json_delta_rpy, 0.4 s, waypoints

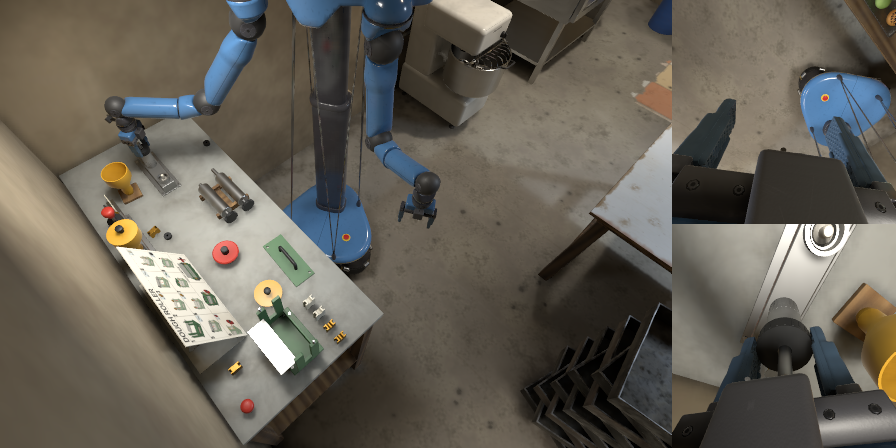R 288 -695 148, 0 0 -100, 100 5 0, 52. L 351 442 174, 0 0 -100, 0 -100 0, 94. Base. Camera 1135 342 1380, -50 -12 -86, -26 97 1

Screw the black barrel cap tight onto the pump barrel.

{"right": {"position": {"x": -0.1, "y": -1.3, "z": -0.4}, "rotation": {"roll": -0.4, "pitch": 0.3, "yaw": -50.8}, "grip": 0.46}, "left": {"position": {"x": -0.2, "y": -0.6, "z": 0.4}}, "base": {"forward": 0.0, "left": -0.1, "turn_left": 0.0}}
